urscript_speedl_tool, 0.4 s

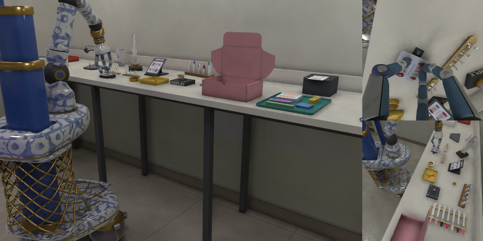R -430 308 1961, 12 98 16, 60 -20 77, 20, tips 0 -37 148, 8 4 147, -7 4 147. Base. Camera 1153, 0 30 95, 100 1 0

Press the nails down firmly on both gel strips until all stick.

speedl(in_tool([0.000, 0.007, 0.001, 0.00, 0.00, 0.00]), a=5)
rq_move(221)
set_thumb([0.000, 0.001, -0.004])
set_index([0.000, 0.000, 0.000])
set_middle([0.000, 0.000, 0.000])
set_base([0.000, 0.000, 0.000])
